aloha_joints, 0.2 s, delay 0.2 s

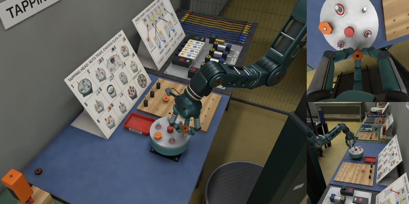R joints -97 17 95 -9 -74 -168, 39 456 121, 0 -1 -100, -10 -100 1, 24, tips 0 -21 152, 17 10 152, -17 10 152. Torso joints 827. Base. Camera -535 771 846, 70 -23 -68, -32 -95 -1
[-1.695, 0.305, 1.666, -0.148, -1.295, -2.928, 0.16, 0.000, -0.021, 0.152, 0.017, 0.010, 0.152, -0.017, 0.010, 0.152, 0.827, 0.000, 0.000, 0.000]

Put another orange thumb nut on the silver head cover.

[-1.691, 0.295, 1.671, -0.140, -1.279, -2.935, 0.06, 0.000, -0.012, 0.148, 0.006, 0.002, 0.146, -0.007, 0.004, 0.147, 0.828, 0.000, 0.000, 0.000]
